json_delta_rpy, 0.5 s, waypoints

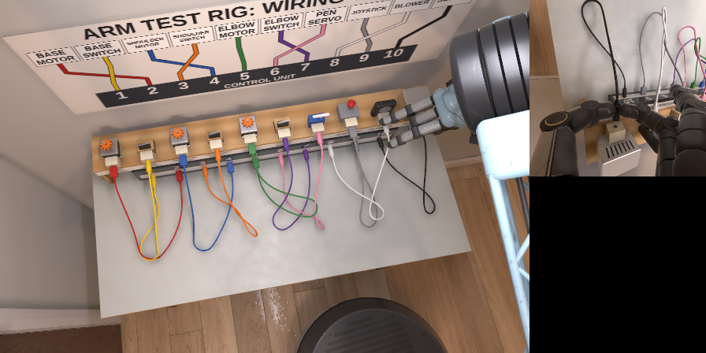R 670 -165 143, 1 37 -93, 9 92 37, 4, tips 0 -16 157, 30 94 176, 0 12 159, -30 101 174. Base. Camera 362 338 1157, 28 -8 -96, -27 -96 0

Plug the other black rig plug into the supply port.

{"arm": {"position": {"x": 8.6, "y": -1.1, "z": -1.9}, "rotation": {"roll": 0.0, "pitch": 0.0, "yaw": 0.5}, "grip": 0.00, "thumb": {"thumb_x": 0.0, "thumb_y": 11.0, "thumb_z": -5.2}, "middle": {"middle_x": 0.0, "middle_y": -21.0, "middle_z": -16.0}, "ring": {"ring_x": 0.0, "ring_y": 6.0, "ring_z": -4.3}}, "base": {"forward": 0.2, "left": 0.0, "turn_left": 0.0}}
